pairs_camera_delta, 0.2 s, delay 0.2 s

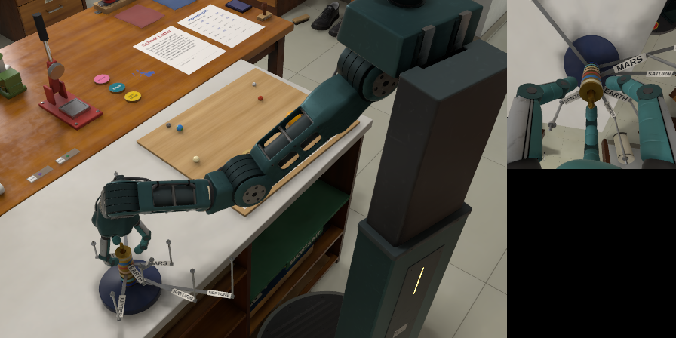R -295 181 1281, -2 72 70, 58 58 -58, 47, tips 0 -32 152, 28 16 153, -28 16 153. Base. Camera 1167, 2 -73 -69

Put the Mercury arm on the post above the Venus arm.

position x=+0 y=-37 z=-35 grip=+1 thumb thumb_x=+0 thumb_y=-1 thumb_z=+0 index index_x=+0 index_y=+0 index_z=+0 middle middle_x=+0 middle_y=+0 middle_z=+0 | base forward=+0 left=+0 turn_left=+0.0
